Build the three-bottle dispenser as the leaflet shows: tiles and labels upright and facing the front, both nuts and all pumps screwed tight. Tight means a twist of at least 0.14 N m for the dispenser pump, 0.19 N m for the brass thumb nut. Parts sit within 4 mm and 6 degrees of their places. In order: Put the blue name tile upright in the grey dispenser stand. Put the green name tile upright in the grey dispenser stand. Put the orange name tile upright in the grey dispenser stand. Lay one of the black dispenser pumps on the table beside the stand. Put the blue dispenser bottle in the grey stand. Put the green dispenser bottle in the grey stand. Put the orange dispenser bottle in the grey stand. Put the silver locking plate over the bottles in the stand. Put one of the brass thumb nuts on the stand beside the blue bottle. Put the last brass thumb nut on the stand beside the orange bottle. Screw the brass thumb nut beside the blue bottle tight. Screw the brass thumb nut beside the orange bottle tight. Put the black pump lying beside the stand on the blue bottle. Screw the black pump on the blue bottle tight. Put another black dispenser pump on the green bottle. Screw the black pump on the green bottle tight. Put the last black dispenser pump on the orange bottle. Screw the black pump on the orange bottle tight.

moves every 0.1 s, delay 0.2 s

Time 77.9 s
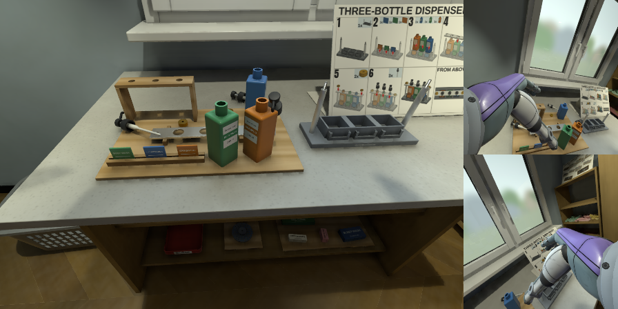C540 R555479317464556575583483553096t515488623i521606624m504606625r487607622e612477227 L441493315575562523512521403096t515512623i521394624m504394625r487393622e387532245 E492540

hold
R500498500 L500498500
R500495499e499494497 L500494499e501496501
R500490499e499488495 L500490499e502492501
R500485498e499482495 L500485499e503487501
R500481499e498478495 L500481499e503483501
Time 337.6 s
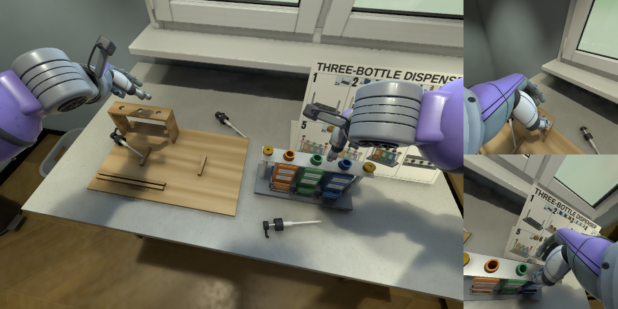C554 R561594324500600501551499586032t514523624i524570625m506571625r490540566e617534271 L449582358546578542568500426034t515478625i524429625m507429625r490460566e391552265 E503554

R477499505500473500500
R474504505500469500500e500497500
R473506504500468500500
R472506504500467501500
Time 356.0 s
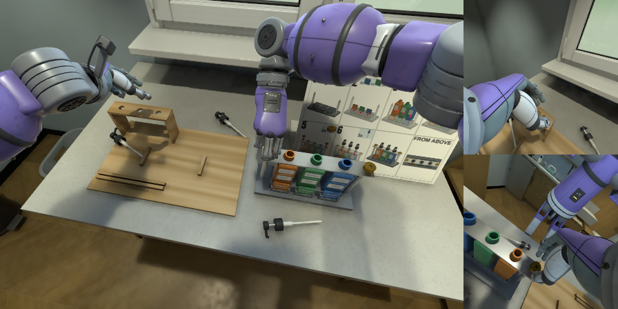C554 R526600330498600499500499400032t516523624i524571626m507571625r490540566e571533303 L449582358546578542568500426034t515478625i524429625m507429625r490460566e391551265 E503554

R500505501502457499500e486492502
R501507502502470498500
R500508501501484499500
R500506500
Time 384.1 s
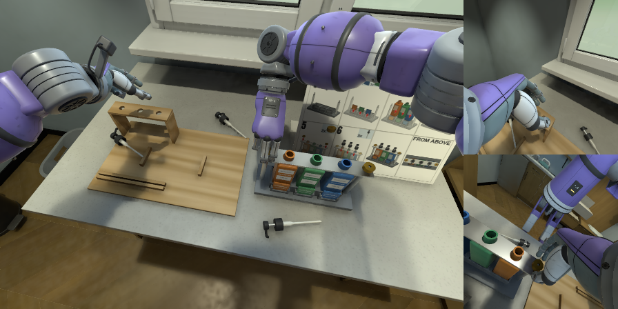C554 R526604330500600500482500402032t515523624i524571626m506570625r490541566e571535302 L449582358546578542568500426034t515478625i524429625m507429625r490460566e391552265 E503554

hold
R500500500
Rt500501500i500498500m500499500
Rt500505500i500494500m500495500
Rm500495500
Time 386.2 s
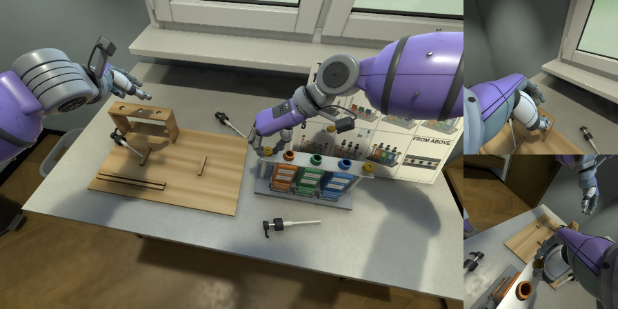C554 R527604331501600500400501508018t515529624i525561626m506562625r490541558e602529288 L449582358546578542568500426034t515478625i524429625m507429625r490460566e391552265 E503554

R500500500499524501500e492473503
R500500499499520500500r500501499e501492498
R500500500500513500500
hold
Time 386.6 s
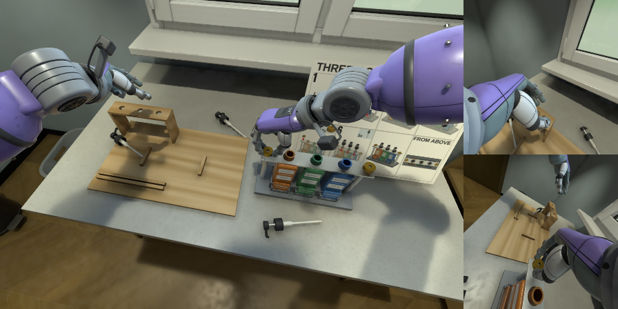C554 R527604330500600501412500548017t515529624i525561626m506562625r490542557e602516287 L449582358546578542568500426034t515478625i524429625m507429625r490460566e391552265 E503554

hold
hold
Rt503517495i497491497m500492496
R500500500500501500500t504527490i497486495m499487494
R499500500500508500500t505530488i497484494m499486493e507513496
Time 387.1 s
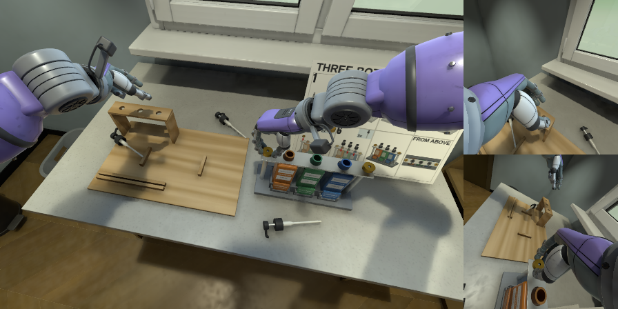C554 R527604331500600501417500555017t515529624i525561626m506562625r490543556e603517287 L449582358546578542568500426034t515478625i524429625m507429625r490460566e391552265 E503554

R500500500500516500500t504531488i497483494m499485494
R500500500500526500500
R500500500500531500500m500486494
R500500500500528500500
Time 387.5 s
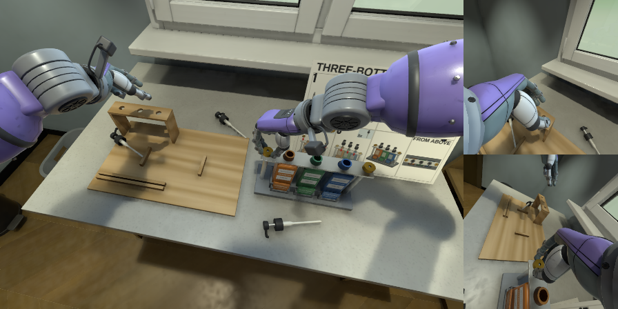C554 R526604330500600500423500564015t515530624i525560625m505561625r490543556e605522285 L449582358546578542568500426034t515478625i524429625m507429625r490460566e391552265 E503554

R500500501501522500500
R500500501501519500500
R500500501500518500500
R500500501500518500500
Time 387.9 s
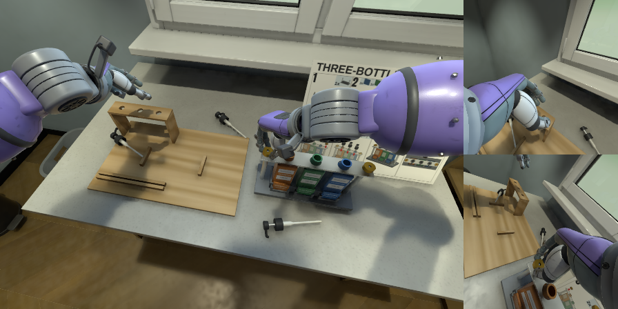C554 R527604330500600501454500589015t514531624i525560626m504561625r490543556e605530285 L449582358546578542568500426034t515478625i524429625m507429625r490460566e391552265 E503554

R500500501500518500500e490504508
R500500501500517500500t507530487i496484493
R500500501500518499500
R500500501500518499500
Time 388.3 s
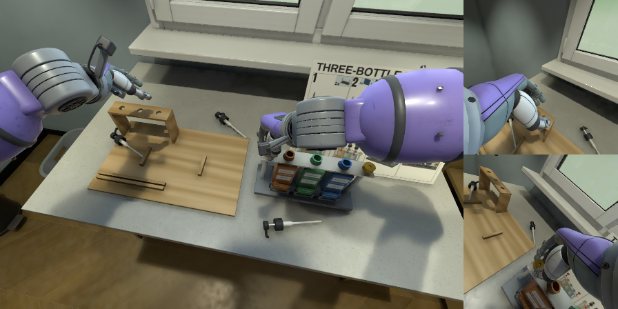C554 R526604330500600501479499598015t513531624i525560626m504561625r490543556e602533287 L449582358546578542568500426034t515478625i524429625m507429625r490460566e391552265 E503554

R500500501500517500500
R501500500499518500500e486502509
R501500500499518500500
R500500501500518499500
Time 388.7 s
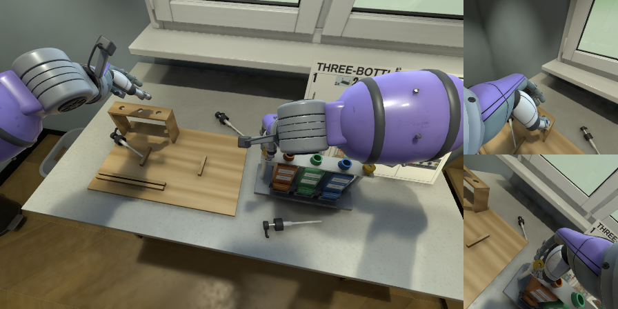C554 R526604330500600501504499600014t513530624i525559625m504561625r490543556e597536291 L449582358546578542568500426034t515478625i524429625m507429625r490460566e391552265 E503554

R501500500500518499500t509530487m501486493
R501500500500518500500e484500509
R501500500500518500500
R501500500499518499500t511530488
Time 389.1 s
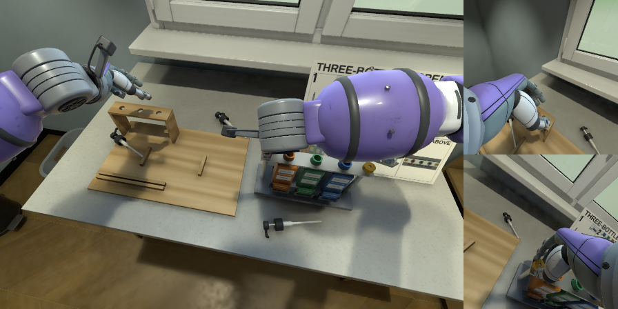C554 R526604331500600501530499595014t512531624i525559625m505561625r490543556e591538294 L449582358546578542568500426034t515478625i524429625m507429625r490460566e391552265 E503554

R501500500499518500500
R501500500500518500500
R501500500500518500500e485504505
R501500500500519499500t513530487i496484493
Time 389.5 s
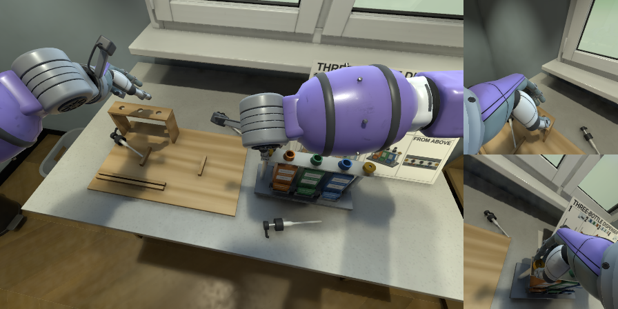C554 R526604330500600500554500584015t512531624i525559625m506562625r490543556e585539297 L449582358546578542568500426034t515478625i524429625m507429625r490460566e391551265 E503554

R501500500500518499500e486499506
R501500499499513500500
R501500499499509500500e494496503
R501500499500507500500t514531487m499483492
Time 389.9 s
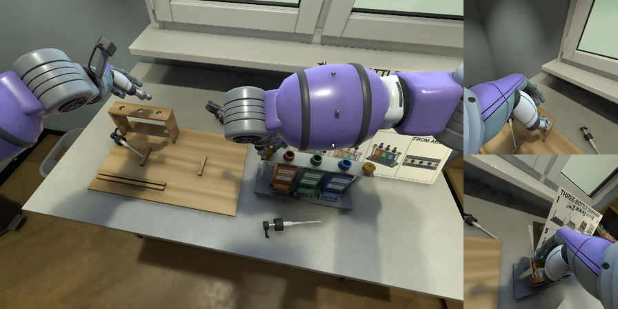C554 R526604331501600500574499568014t511531624i525558625m506562625r490543556e579540299 L449582358546578542568500426034t515478625i524429625m507429625r490460566e391552265 E503554

R501500499500507500500e495496502
R501500499500507500500
R501500499500507500500t516531487e496496502
R501500499499507500500
